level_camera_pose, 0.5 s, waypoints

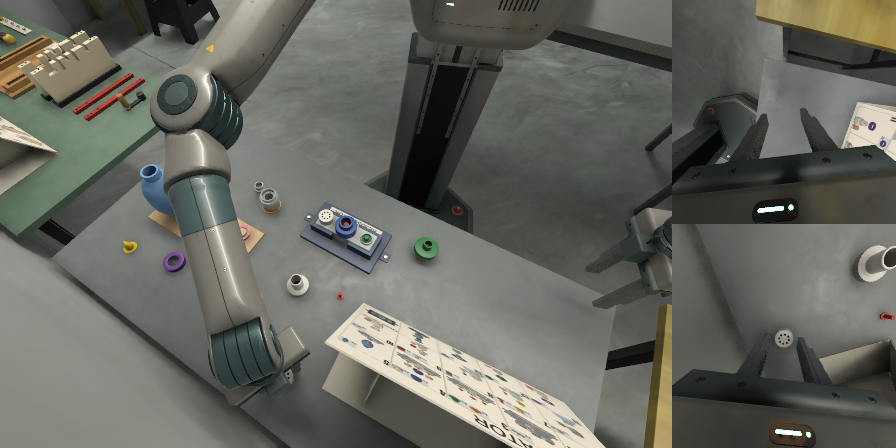R -120 673 69, 0 100 0, 81 0 58, 49. L 484 592 214, 0 100 0, -21 0 -98, 60. Base. Camera 713, -2 86 52, 100 2 0
R470668267500600500581500558049 L621648304500600500479500402060 B500500500

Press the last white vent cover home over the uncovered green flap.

R470674267
